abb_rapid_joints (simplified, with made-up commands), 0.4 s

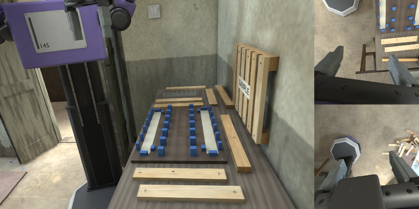R joints 157 -14 -47 104 52 -85 -27, 413 -444 1213, 0 0 -100, 0 -100 0, 94. L joints 163 27 33 114 -10 -82 30, 420 159 1190, 0 0 -100, 58 82 0, 94. Torso joints 831. Base. Camera 1021 226 1193, -92 14 -36, 19 98 -10
T_ROB_R: MoveAbsJ [157.1,-14.1,-46.8,104.0,52.1,-84.9,-27.3], v10, fine, tool0;
T_ROB_R: g_MoveTo 94.0;
T_ROB_L: MoveAbsJ [163.3,26.9,32.9,114.2,-10.4,-81.8,30.2], v10, fine, tool0;
T_ROB_L: g_MoveTo 94.0;
Set_torso [831.4];
Set_base [0.0,0.0,0.0];

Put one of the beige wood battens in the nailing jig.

T_ROB_R: MoveAbsJ [157.3,-14.2,-46.9,104.3,52.1,-84.9,-27.4], v300, fine, tool0;
T_ROB_L: MoveAbsJ [163.6,27.1,32.9,114.5,-10.3,-81.9,30.3], v300, fine, tool0;
Set_base [107.3,-0.1,0.0];
